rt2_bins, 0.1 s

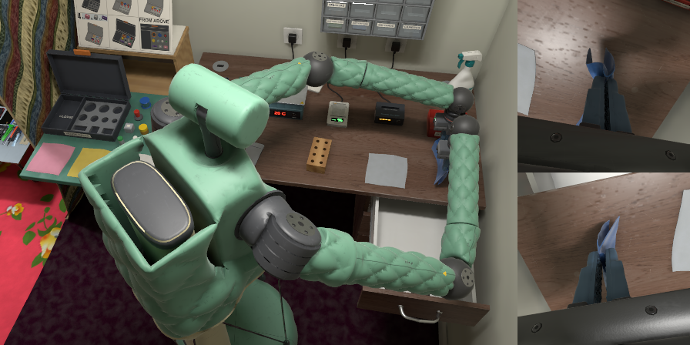R 860 -215 273, 0 0 -100, -69 72 0, 7. L 952 -125 273, 0 0 -100, 70 -72 0, 2. Base. Camera -247 -638 1673, 33 49 -81, 79 -62 -5

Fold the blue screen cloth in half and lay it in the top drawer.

0 128 128 128 128 128 128 242 128 128 128 128 128 128 255 128 128 128
